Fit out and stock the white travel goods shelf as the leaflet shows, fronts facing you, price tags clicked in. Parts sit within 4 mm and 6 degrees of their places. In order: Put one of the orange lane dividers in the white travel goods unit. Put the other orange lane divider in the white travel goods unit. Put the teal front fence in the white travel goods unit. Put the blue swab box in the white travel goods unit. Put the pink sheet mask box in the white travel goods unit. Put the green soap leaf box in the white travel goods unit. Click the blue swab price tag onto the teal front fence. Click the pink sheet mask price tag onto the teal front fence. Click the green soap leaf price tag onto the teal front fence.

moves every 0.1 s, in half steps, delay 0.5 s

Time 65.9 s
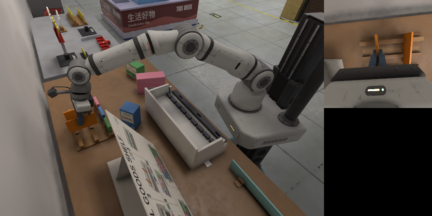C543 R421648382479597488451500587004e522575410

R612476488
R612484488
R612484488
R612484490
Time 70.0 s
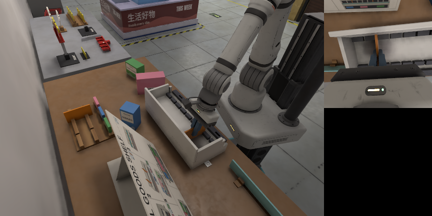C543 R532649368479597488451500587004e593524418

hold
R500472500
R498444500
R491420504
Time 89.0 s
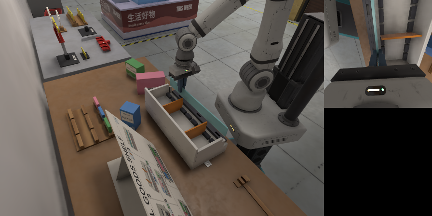C543 R525638420501600497413500450004e598523430

R498514500
R498514502
R499512504
R499516504
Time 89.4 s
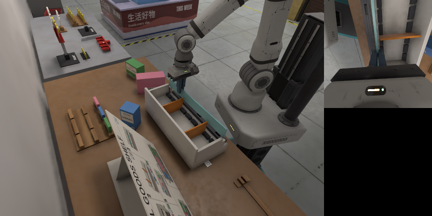C543 R523639419502600497413500450004e595523430

R500522502
R500530498502500502500
R502536498505500503500
R502532498
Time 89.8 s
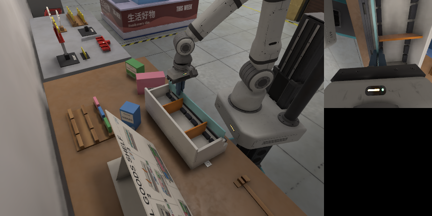C543 R523642419502600497413500450004e593523429

R502524498
R500512500500500500500
hold
hold
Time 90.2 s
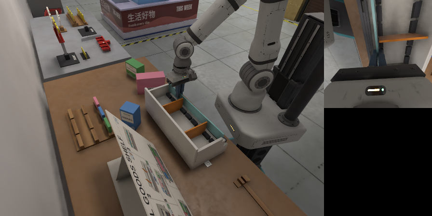C543 R523647419501600499413500450004e589524429

R500504500502500500518
hold
hold
hold
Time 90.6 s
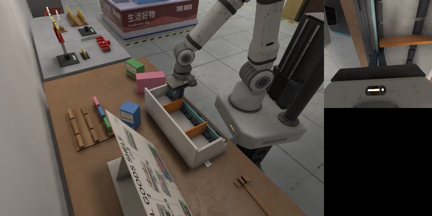C543 R523651419500600500413500450004e587525428

hold
hold
R500496500
R500474500
R500448500
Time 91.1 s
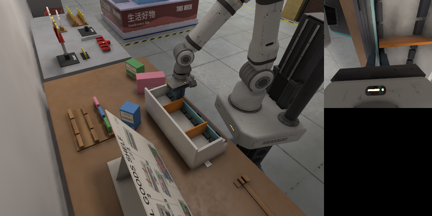C543 R523652419500600500413500451019e586525428

R491426497498498500503
R478420492500492500511
R449434479500482500500
R425456467500474500517
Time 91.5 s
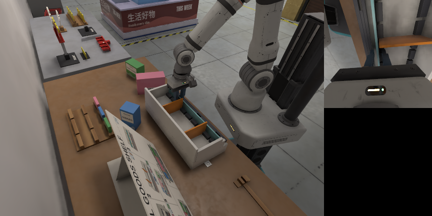C543 R523651419500600500413500450022e586525428

R406480460500470500500
R397492457500466500511
R397498457500466500500
R397500457500466500511
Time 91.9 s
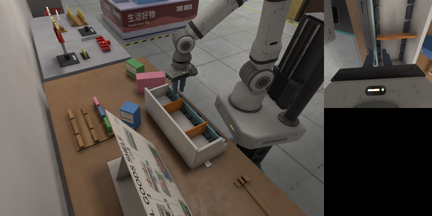C543 R520636418500600500415500447030e595523429

R397502457500466500500
R399500457498466500509
R406500460498468502500
R416502464498472502500
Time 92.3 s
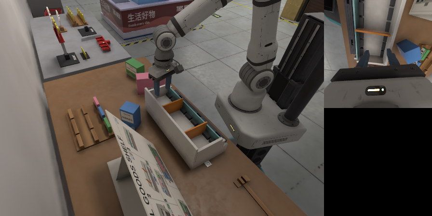C543 R501632410500600500429500430053e582526426

R445512475500480502500
R472522489500490500500
R491516497
hold
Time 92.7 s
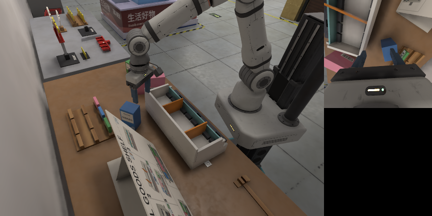C543 R480632402501600500448501415071e564533421

hold
hold
hold
R500522502
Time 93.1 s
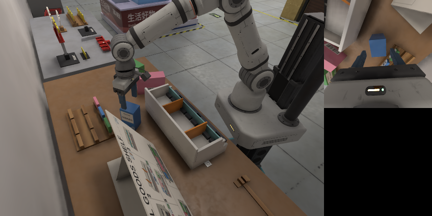C543 R470635397501600500459501409071e553540417

R502546502500500500497
R502558502
R500554500500500500497
R500546500
R500538500500500502497
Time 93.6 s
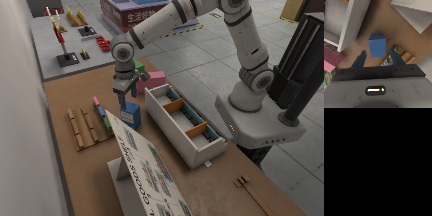C543 R469636397500600500458500409071e553540417

R500522500
hold
hold
R500500500500500500497
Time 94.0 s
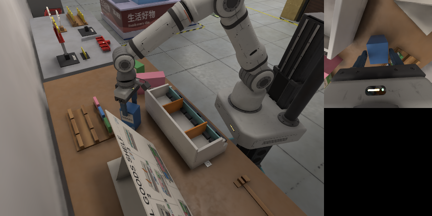C543 R470647397500600500458500409065e550543417

R502500500500500500496
R500500500500500500497
R500498500
R500498500500500500497
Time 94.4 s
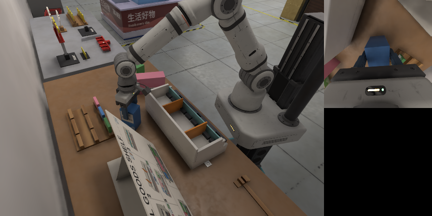C543 R470651397500600500458500409062e548544416

hold
hold
hold
R500472500
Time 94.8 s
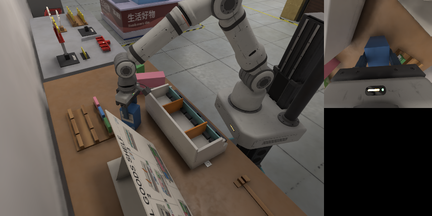C543 R470651397500600500458500409056e548544416

R500444500
R502418500
R502410500
R504406499500504498500
R509406496500514498500
R521408490500532500500
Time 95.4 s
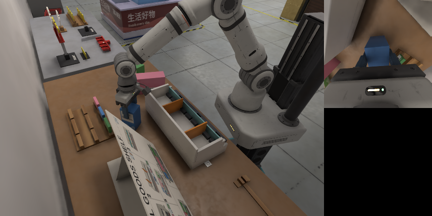C543 R470649397500600500458500409055e548543416

R531414482500548500500
R541432478500562500500
R544452476500570500500
R546470475500572500500
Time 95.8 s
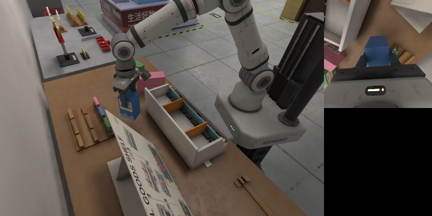C543 R470632397500600500458500409055e555539418

R546478475500572500500
R547488477500572498500
R546492475500572498500
R546496475500572500500
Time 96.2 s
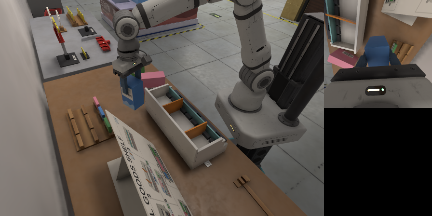C543 R476615394500600500432500427055e563534418

R546498475500570500500
R545500478500570500500
R545502478500570498500
R547504477500572498500
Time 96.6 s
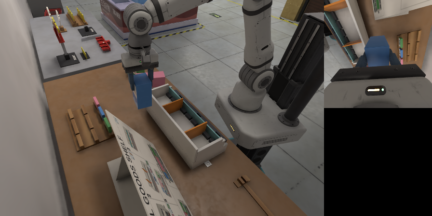C543 R486610389500600500403500476055e573530418

R546502475500572500500
R544502476500572500500
R544502476500570500500
R544504476498570500500
